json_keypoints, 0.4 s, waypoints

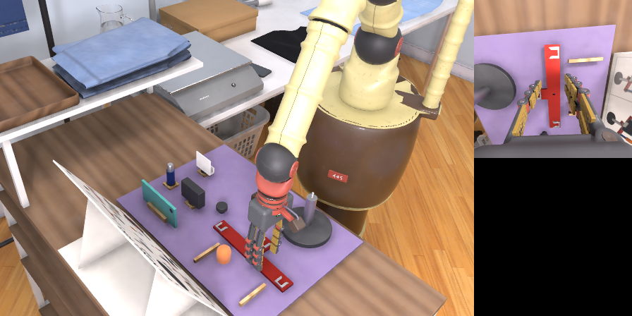R 634 -72 876, -1 0 -100, 91 -41 -1, 54. Camera 1341 134 1741, -72 -30 -62, -42 91 5
{"arm": {"points": [634.5, -71.7, 996.1, 599.9, -56.6, 876.3, 667.6, -86.7, 875.9]}}

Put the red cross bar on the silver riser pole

{"arm": {"points": [634.2, -71.6, 969.0, 602.8, -58.0, 848.9, 666.0, -86.1, 849.1]}}
